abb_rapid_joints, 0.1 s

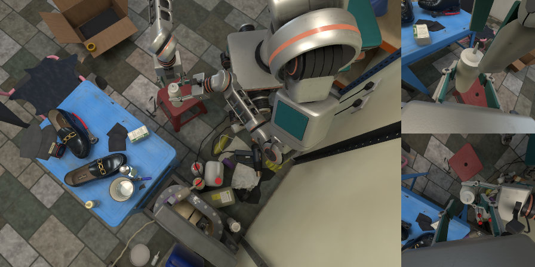R joints 97 -6 -91 83 -143 108 141, 515 116 638, 1 0 -100, -100 -6 -1, 70. L joints 24 31 -60 119 -18 -71 -92, 522 120 537, 84 -14 -53, -17 -99 0, 56. Torso joints 122. Camera 445 569 1550, -2 -23 -97, -99 11 0
T_ROB_R: MoveAbsJ [97.2,-6.0,-90.9,82.8,-142.7,107.5,141.2], vmax, fine, tool0;
T_ROB_R: g_MoveTo 70.2;
T_ROB_L: MoveAbsJ [24.1,31.5,-59.7,118.7,-18.4,-70.8,-91.9], vmax, fine, tool0;
T_ROB_L: g_MoveTo 56.2;
Set_torso [121.5];

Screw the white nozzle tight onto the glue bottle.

T_ROB_R: MoveAbsJ [101.3,-1.6,-90.2,93.0,-139.6,110.5,137.2], vmax, fine, tool0;
T_ROB_L: MoveAbsJ [22.0,31.7,-58.1,119.6,-19.5,-72.7,-89.9], vmax, fine, tool0;
T_ROB_L: g_MoveTo 46.8;
